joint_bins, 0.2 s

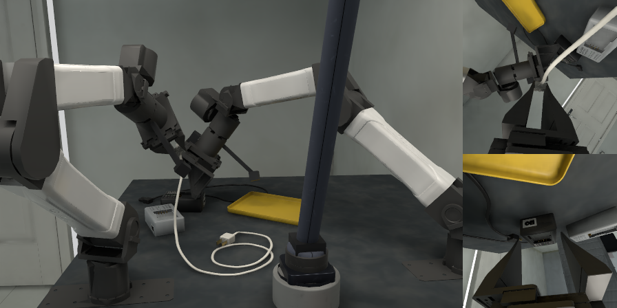R joints 47 53 49 46 71 -27, 431 145 49, 11 59 -80, -98 19 0, 75. L joints 19 -50 142 25 87 30, 300 186 178, 82 -33 -46, 9 88 -46, 19. Camera -569 170 363, 97 -10 -22, -11 -99 -2

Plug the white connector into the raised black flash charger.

129 132 129 118 129 128 255 128 128 128 128 128 128 48
